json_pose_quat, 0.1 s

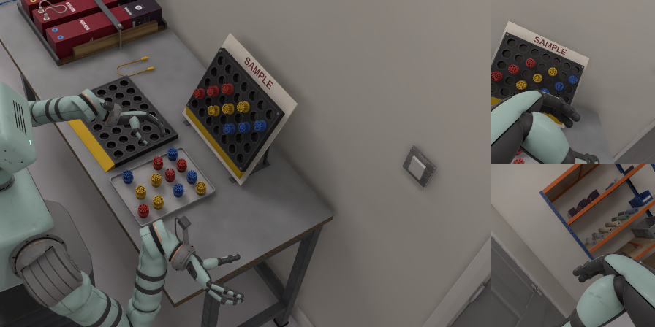R 387 -423 1234, 89 -45 -8, -46 -89 0, 81, tips 13 -10 103, 18 89 104, 3 90 105. L 454 122 1104, 25 -90 -37, -94 -32 15, 47, tips 13 -9 105, 20 -68 106, 5 -70 105. Base. Camera -73 -952 2491, 40 49 -78, 85 -52 11
{"right": {"position": [0.387, -0.423, 1.234], "rotation": [0.159, 0.715, -0.172, 0.659], "gripper": 0.081, "thumb": [0.013, -0.010, 0.103], "index": [0.018, 0.089, 0.104], "middle": [0.003, 0.090, 0.105]}, "left": {"position": [0.454, 0.122, 1.104], "rotation": [0.376, 0.696, -0.447, 0.418], "gripper": 0.047, "thumb": [0.013, -0.009, 0.105], "index": [0.020, -0.068, 0.106], "middle": [0.005, -0.070, 0.105]}, "base": [0.000, 0.000, 0.000]}

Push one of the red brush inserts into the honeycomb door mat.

{"left": {"position": [0.464, 0.141, 1.081], "rotation": [0.332, 0.711, -0.496, 0.372], "gripper": 0.032, "thumb": [0.013, -0.017, 0.104], "index": [0.020, -0.064, 0.105], "middle": [0.005, -0.066, 0.105]}}
